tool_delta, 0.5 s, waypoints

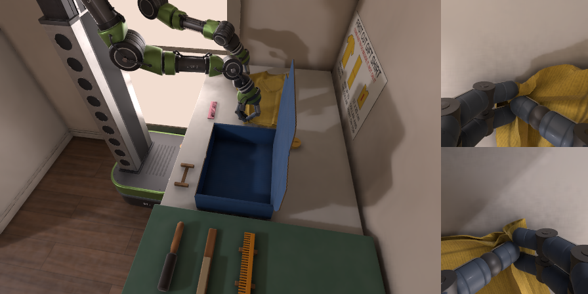R 99 714 759, 0 100 0, -95 0 30, 0, tips 0 -4 141, 12 7 144, -12 5 144. L 75 714 1032, -1 100 0, 100 1 1, 0, tips 0 5 141, 12 -6 144, -12 -5 143. Base. Camera 730, -1 76 65, 100 2 0

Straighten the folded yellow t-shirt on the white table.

R501510493t500514492i500485493m500489494 L502489491t500485492i500513494m500512494 B500500500
